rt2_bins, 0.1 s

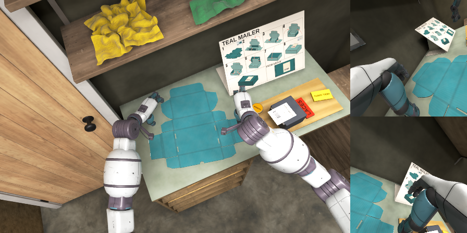R 783 -124 178, 28 -10 -95, 91 -29 30, 93, tips 22 1 153, 30 114 155, 6 116 154. L 929 228 119, 25 -18 -95, -75 58 -31, 94, tips 22 -1 153, 30 -115 155, 6 -115 154. Base. Camera 335 148 1200, 44 0 -90, -29 -95 -15

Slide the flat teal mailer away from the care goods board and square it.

0 139 128 120 128 128 128 94 128 131 128 128 125 128 128 125 128 126 129 121 128 128 128 95 128 125 128 128 131 128 128 131 128 128 128 128
